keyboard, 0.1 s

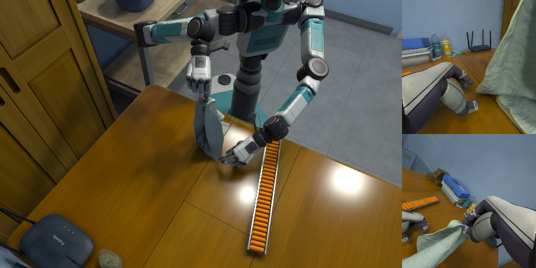R 12 738 666, -1 93 -36, -4 -36 -93, 0, tips 15 39 123, 24 52 120, 7 54 124, -8 29 64, -17 31 56. L 100 992 592, -60 78 15, 51 24 82, 36, tips 15 -22 122, 24 -73 123, 6 -73 122, -9 -31 78, -18 -33 70. Camera 1791, 0 82 58, 100 0 0

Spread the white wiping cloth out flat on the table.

L> a6 f1 w4 e1
